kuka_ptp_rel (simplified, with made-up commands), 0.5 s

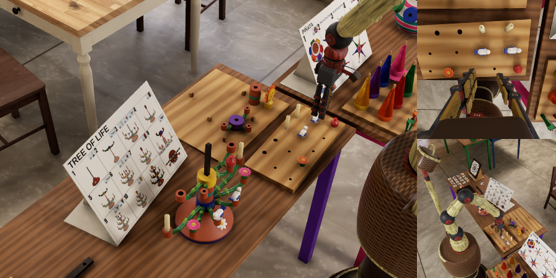R joints 3 -5 44 109 2 32 -14, 437 -12 168, -1 2 -100, 17 -98 -2, 43. Torso joints 272. Base. Camera -284 1311 1387, 49 -53 -69, -71 -71 4

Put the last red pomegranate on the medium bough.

PTP_REL {A1 12.79, A2 5.46, A3 2.24, A4 -3.53, A5 -0.03, A6 -4.12, A7 -12.78}
